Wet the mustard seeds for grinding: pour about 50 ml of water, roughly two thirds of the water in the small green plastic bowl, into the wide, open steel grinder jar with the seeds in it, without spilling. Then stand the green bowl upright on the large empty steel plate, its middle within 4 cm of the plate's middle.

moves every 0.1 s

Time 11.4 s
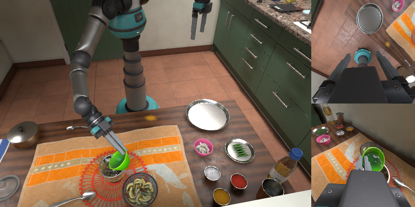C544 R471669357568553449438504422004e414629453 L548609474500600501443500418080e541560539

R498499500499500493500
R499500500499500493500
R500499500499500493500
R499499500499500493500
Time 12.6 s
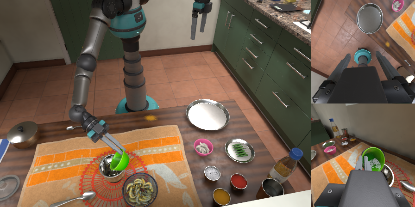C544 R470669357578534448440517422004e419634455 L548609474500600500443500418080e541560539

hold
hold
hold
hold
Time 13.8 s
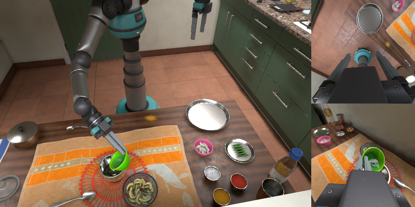C544 R471669357566555449437502422004e414629453 L548609474500600501443500418080e541560539

R502502500502500519500
R502503500502500518500
R502502500502500517500
R501503500502500518500
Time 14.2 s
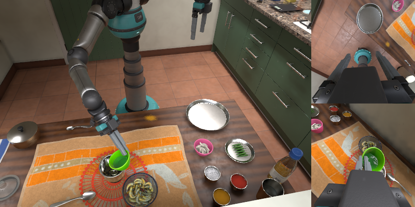C544 R472671357548572451439487422004e414621448 L548609474500600500443500418080e541560539

R500504500502500518500
R499504499501500517500
R499504500501500516500
R500503500501500513500
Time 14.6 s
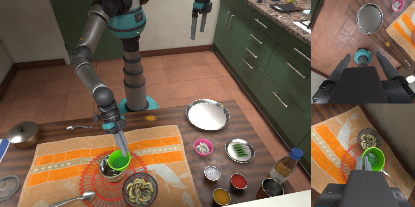C544 R472673357529583452444474422004e420619445 L548609474500600500443500418080e541560539

R500502500501500509500
hold
R500500500500500501500
hold
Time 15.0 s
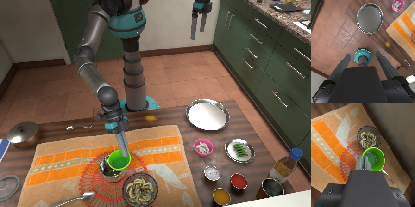C544 R472673357524585452445471422004e423618444 L548609474500600500443500418080e541560539

hold
hold
R503500503
R508499508500499500500
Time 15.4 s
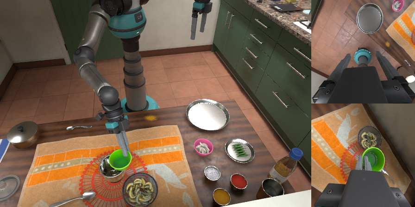C544 R473673358524585452445471421004e423619444 L548609474500600501443500418080e541560539

R515499514500497500500
R522499520500494500500
R531499528500490500500
R537498534500488500500
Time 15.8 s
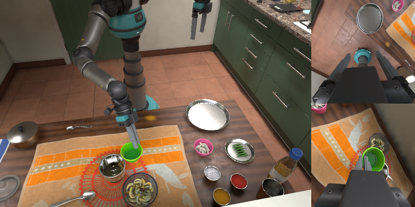C544 R482673366528585454452471417004e421620445 L548609474500600501443500418080e541560539

R541499537501487500500
R542500538501486500500
R543500539500485500500
R543501539500485500500
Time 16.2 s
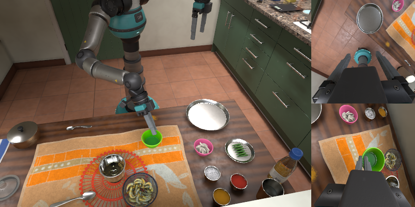C544 R500673383536585461471471409004e423623446 L548609474500600501443500418080e541560539

R543502538500486500500
R542503539501486500500
R542504539500486499500
R542504539500486499500
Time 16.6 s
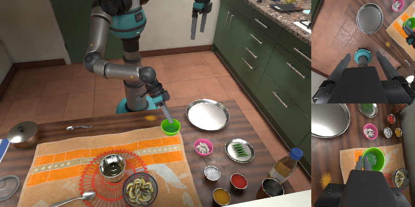C544 R520674402544585471493471405004e431627447 L548609474500600501443500418080e541560539

R542504539500486500500
R542503539500486500500
R542503539500486500500
R541504539500486500500
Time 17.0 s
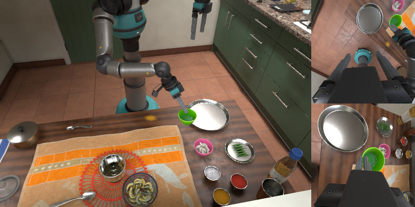C544 R538676419549585481513471405004e443631450 L548609474500600501443500418080e541560539

R541504539500486500500
R540505539500486500500
R538509536500486500500
R534514532500487499500
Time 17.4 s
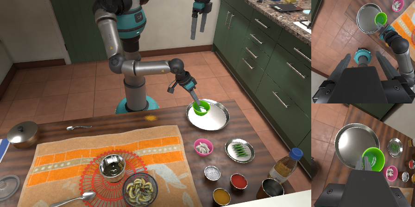C544 R555679436552585492533471410004e456634454 L548609474500600500443500418080e541560539

R527520526500490499500
R520525520500493500500
R513527513500496500500
R507525507
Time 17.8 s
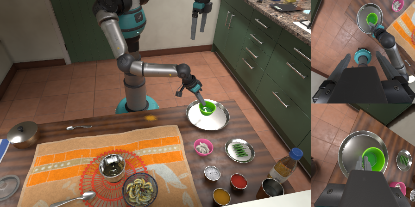C544 R563690443552585497541471413004e465636460 L548609474500600500443500418080e541560539

R502519503
R501511501
R500506500
hold
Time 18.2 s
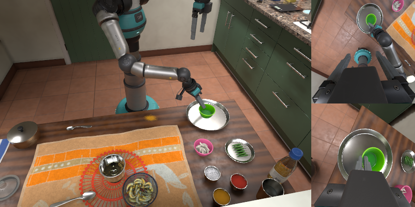C544 R563694444553585496541471413004e466637462 L548609474500600500443500418080e541560539

hold
hold
R500501500
R500503500
